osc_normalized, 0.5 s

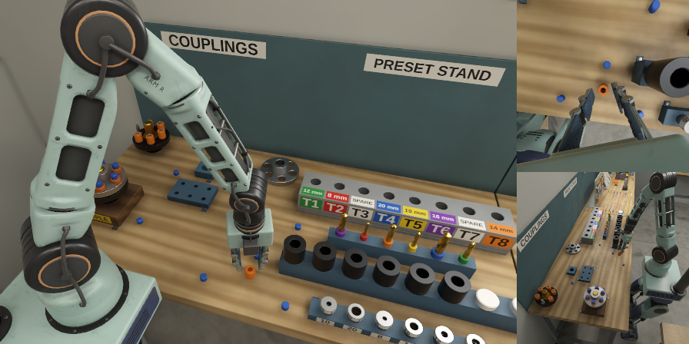R 261 -247 59, 13 5 -99, 36 -93 0, 42. Base. Camera -225 -414 797, 72 21 -66, 28 -96 -1

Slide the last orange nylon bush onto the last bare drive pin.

[-0.004, -0.002, -0.117, 0.000, 0.000, 0.000, 0.40, 0.000, 0.000, 0.000]
